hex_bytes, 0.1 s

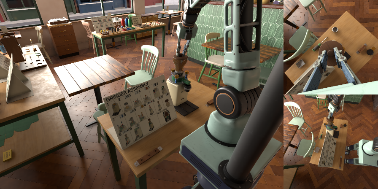R 233 350 957, -3 94 35, 100 0 9, 25. Base. Camera 734, -2 57 82, 100 3 0

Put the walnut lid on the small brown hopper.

800800800800800800C0F800800800
